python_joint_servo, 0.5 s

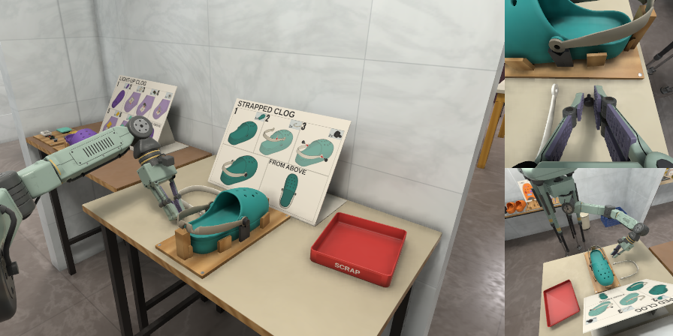R joints -50 79 77 72 68 99 87, 771 27 34, -24 -55 -80, -92 39 0, 17. Torso joints 608. Base. Camera 29 -409 527, 88 26 -40, 29 -96 1
arm.servo_j([-0.871, 1.375, 1.338, 1.253, 1.180, 1.733, 1.524])
arm.gripper.move(0.017)
torso.move(0.608)
base.move(0.000, 0.000, 0.000)

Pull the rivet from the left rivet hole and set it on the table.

arm.servo_j([-0.871, 1.368, 1.346, 1.253, 1.190, 1.726, 1.533])
arm.gripper.move(0.015)
